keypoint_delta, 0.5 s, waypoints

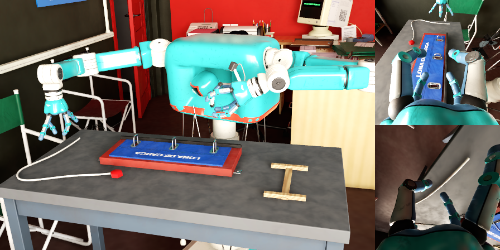R -485 519 1400, 1 100 -1, 92 -1 -40, 25, tips 0 -23 123, 96 0 109, 0 16 123, -96 0 108. L 65 393 1259, -90 39 18, -13 -65 75, 60, tips 0 37 123, 36 0 123, 0 -36 123, -36 0 123. Base. Camera 578, -2 34 94, 100 4 0

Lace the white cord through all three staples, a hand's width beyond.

R499500500507500497493500503t500505500i501500500m500502501r500500500 L500500500500497503501503496t500500500i499500499m500500500r500500500 B500500500
